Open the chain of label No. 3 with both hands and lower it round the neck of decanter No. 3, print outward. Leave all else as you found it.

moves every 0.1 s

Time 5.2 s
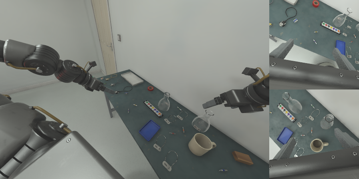C537 R593575319499588547600500502110e629506237 L462583359552573544571492430110e381500296 E534537

B514501553
R500500499 L501500500e497505502 B511501540
Le497506503 B507500528
L502499499 B504500515
R502499497 Le494510503
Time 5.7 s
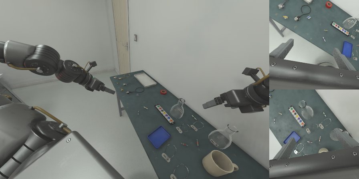C537 R593575319500588547600500502110e630506237 L462583359552573544571492430110e379503297 E534537

L501500499
L501500500
hold
hold
hold
E498500
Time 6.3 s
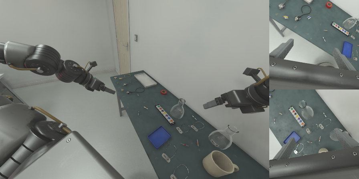C537 R593575319499588547600500502110e630506237 L462583359552573544571492430110e378505298 E534537

E482503
E453508
E418513
E389518
E376520
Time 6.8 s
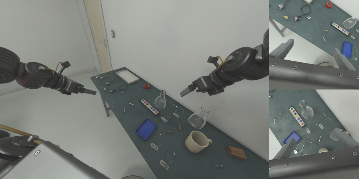C540 R566574340487588545596500528110e623505270 L429582344538573556587492451110e364504263 E519540

E381519
E404516
E439510
hold
hold
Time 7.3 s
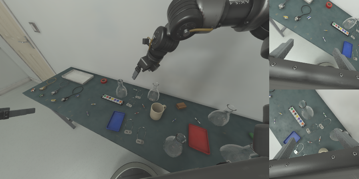C544 R510573357468588535573500568110e592504321 L385580299509573568600492495110e364503197 E492544

hold
hold
hold
hold
R500504503499499499496 L500507508502498494493
R500509506498498498492 L500515516503496488486
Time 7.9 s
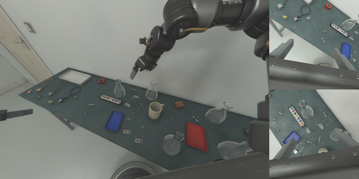C544 R508574358468589533571500570110e590504323 L384582300511571569599487498103e362504196 E491544

R499513509498497497500 L500521522504495484500
R498514511498497497491 L502522525504495483493
R500513511498497497500 L511523529503497482500
R501513510497497497496 L519522531502499484493
R501511508498497498500 L520517527501500488500
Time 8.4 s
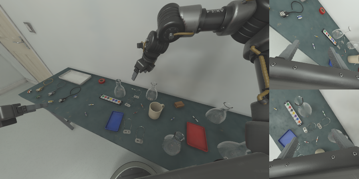C544 R508581363471592527567499574095e587508326 L390593314527562573591459502082e349527206 E491544

R500508506499498498500 L517511520500501492500
R500505503499499499500 L515507514500502495500
R501504502499499499500 L514507512500502495500e492546514
R501505503499499499496 L514507513500501495493e493580515
R500506505499498499500 L518508516500502495500e500597526
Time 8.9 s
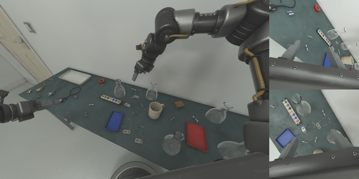C544 R508584365473593525566499576091e584509327 L397597322535559573586449500075e344554215 E491544

R499507506499498498500 L524508520500503495500
R500508506499498498496 L529509522499504495494
R501509506498498498500 L537507524498506496500
R501510507498498498496 L544506526498508496493
R501510508498498498500 L548505527498509497500
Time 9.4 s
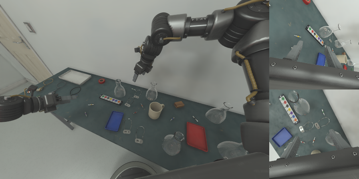C544 R508588368475595521562499578083e581512329 L415602334547557567581442492062e349585239 E491544

R500510508498497498496 L548505525498509498493
R500510507498497498500 L549503522498509500500
R500510507498497497496 L551501520498509502493e524502554
R501510507 L552499518498510503500e523491552
R500510508499498498496 L552499516499510505493e523484550
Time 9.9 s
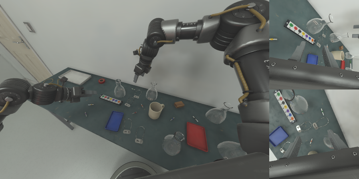C544 R508594372478596517559499581071e577515331 L441603346557561556580443480042e362589268 E491544

R500510508498497498500 L552498514500510507500e524478548
R500510508498497497496 L552497512500510508493e529474549
R500511508498497497500 L551497511500510510500e531467548
R500512508498497497496 L551497509501511512493e536462547
R501511509498497497500 L548496508503510514500e537456543
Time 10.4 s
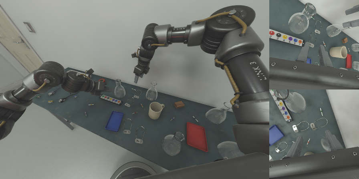C544 R508600377483598512554499584063e571518333 L468602352555570545584458464027e377575293 E491544

R501511508498498498496 L544496506504509516494e541452539
R500510508498498498500 L538495505504508517500e542450534
R500510507499497498496 L532495505505507517493e543449527
R500512508499497497500 L529498506506506517500e543456521
R500514508498497497500 L527501508506506516500e547461518
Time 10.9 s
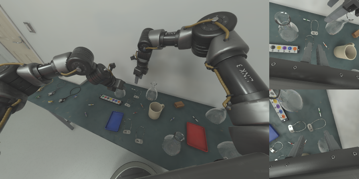C544 R508605381486599508550500587055e564521334 L486600356538580546586488451014e399550310 E491544

R502523508497497496500 L524514511504504513500e542480514
R503528509497496495500 L520525516503503509500e534499511
R503533509498496494500 L515536518502502505500
R502534508498496495500 L511540519
R502533507498496495500 L509539518
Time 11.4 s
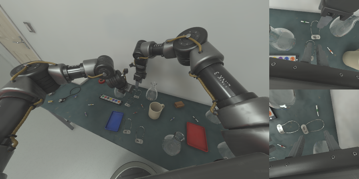C544 R509621385495600502544500590055e553531336 L495616364530583547585500447014e415551315 E491544

R503530506498496495500e480529503 L508537517
R503524505499497496500 L507530513
R502517503499498498500 L505522509
R501509501 L503512504
R501503500500500499500
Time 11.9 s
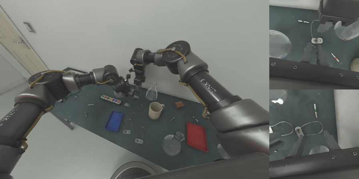C544 R510631387499600500540500592055e545541337 L498628370530583548585500447014e420561316 E491544

hold
hold
R500509502 L502505500500499500500
R501519504e495520501 L505509499
R502525504e495527502 L506511498501498500500
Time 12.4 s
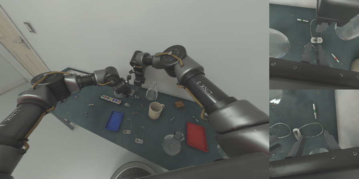C544 R511636388500600500540500592055e543545337 L499630370529583548585500448014e420562317 E491544

R503524504 L505510499501498499500
R502518503 L504507498
R500512501 L502503499
R499509500 L501501499
R500508500
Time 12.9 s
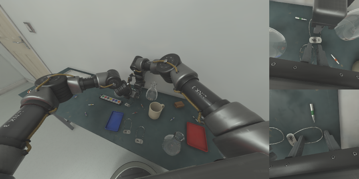C544 R511643389500600500540500592055e541553337 L500633369529582549586500449014e422565317 E491544

R501505500
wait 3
R501504500500500500460
R500504500500500500460
R500504500500500500460
hold
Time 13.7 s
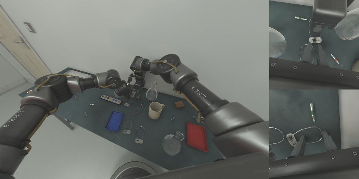C544 R511643389500600500540500592040e541554337 L500633369529582549586500449014e422565317 E491544

R501504500500500500461
hold
hold
hold
hold
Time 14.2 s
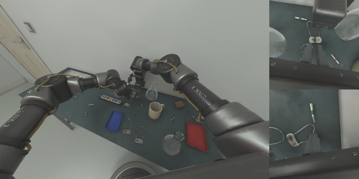C544 R511643389500600500540500592000e541554338 L500633369529582549586500449014e422565317 E491544

hold
hold
hold
L500501502
hold
hold
hold
R500504501
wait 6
R500500501
R501495501501500501500
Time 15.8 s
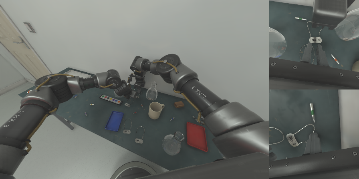C544 R511643389500600500540500592000e541554337 L500633369529582549586500449014e422565317 E491544

R501490500502502504500
R502485499503504506500
R503483499504504508500 L501499501
R503483499505504509500 L502500505
R502485499504504508500 L504500512
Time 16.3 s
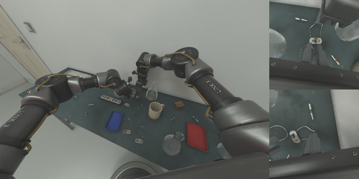C544 R512637389490599506545499589000e558547340 L500633370529582549586500449014e422565317 E491544

R501486500503504507500 L507500518
R501487500503504506500 L508499521
R502488500503503506500 L508500521
R502489499503502506500 L507502519
R501491499502502505500 L507504517
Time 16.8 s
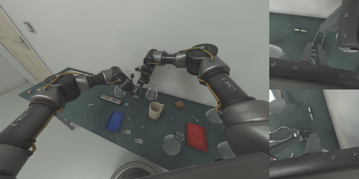C544 R513630389479597513551500586000e571544340 L504633381529582549586500449014e430564318 E491544

L506509513
L504512509
L503513506
R500500500 L502510505
L502506502
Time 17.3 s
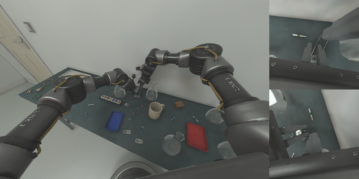C544 R513629389477596514552500586000e574544340 L506638385529582549586500449014e436567318 E491544

hold
L500500500
hold
hold
hold
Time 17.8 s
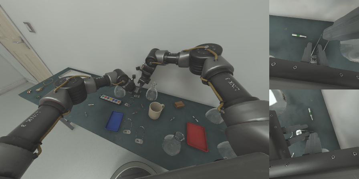C544 R513629389477596514552500586000e573544340 L506639386529582549586500449014e436568317 E491544

hold
hold
hold
hold
hold
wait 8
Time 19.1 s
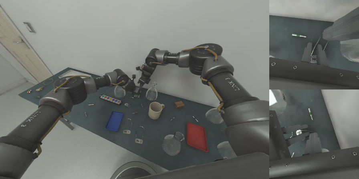C544 R513629389477596514552500586000e573544340 L506639386529582549586500449014e436568318 E491544

hold
hold
hold
hold
hold
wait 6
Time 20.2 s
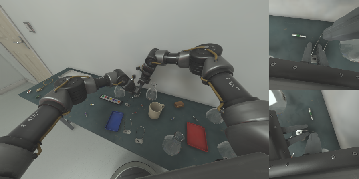C544 R513629389477596514552500586000e573544340 L506639386529582549586500449014e436568318 E491544

hold
hold
hold
hold
hold
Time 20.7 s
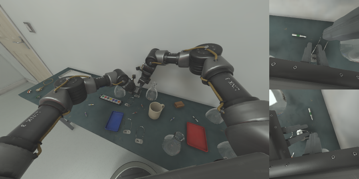C544 R513629389477596514552500586000e573544340 L506639386529582549586500449014e436568318 E491544

hold
hold
hold
hold
hold
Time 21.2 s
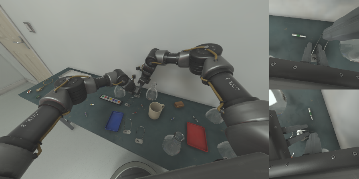C544 R513629389477596514552500586000e573544340 L506639386529582549586500449014e436568318 E491544

hold
hold
hold
hold
hold
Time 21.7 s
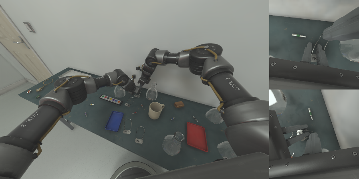C544 R513629389477596514552500586000e573544340 L506639386529582549586500449014e436568318 E491544

hold
hold
hold
hold
hold
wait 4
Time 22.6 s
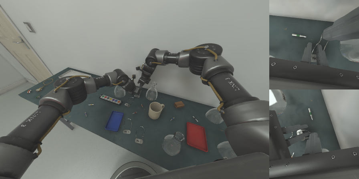C544 R513629389477596514552500586000e573544340 L506639386529582549586500449014e436568318 E491544

hold
hold
hold
hold
hold
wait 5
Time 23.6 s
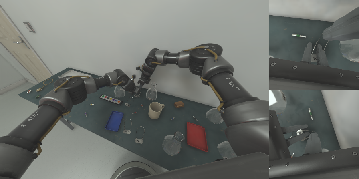C544 R513629389477596514552500586000e573544340 L506639386529582549586500449014e436568318 E491544

hold
hold
hold
hold
hold
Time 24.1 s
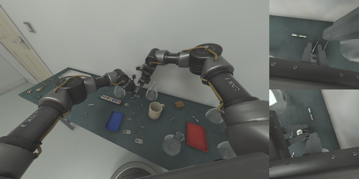C544 R513629389477596514552500586000e573544340 L506639386529582549586500449014e436568318 E491544

hold
hold
hold
hold
hold
hold
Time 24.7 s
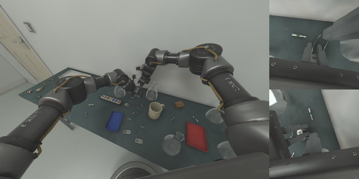C544 R513629389477596514552500586000e573544340 L506639386529582549586500449014e436568318 E491544

hold
hold
hold
hold
hold
